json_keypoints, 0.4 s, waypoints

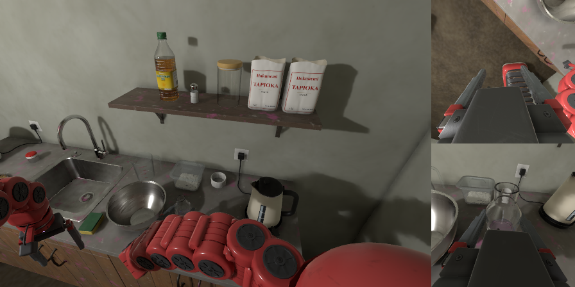R 704 -225 145, 55 -78 -30, -80 -59 5, 69. L 655 169 257, 0 0 -100, 0 -100 0, 80. Camera 162 -46 841, 71 -44 -55, -52 -85 0
{"right": {"points": [637.6, -131.4, 181.9, 739.7, -198.1, 143.0, 667.9, -251.0, 147.8]}, "left": {"points": [655.5, 169.3, 377.4, 655.2, 119.3, 257.4, 655.2, 219.3, 257.4]}}

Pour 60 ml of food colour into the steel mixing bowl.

{"right": {"points": [693.2, -123.7, 238.9, 797.7, -182.9, 199.3, 746.3, -237.6, 225.3]}, "left": {"points": [655.1, 169.4, 377.5, 654.9, 119.4, 257.5, 654.9, 219.4, 257.5]}}
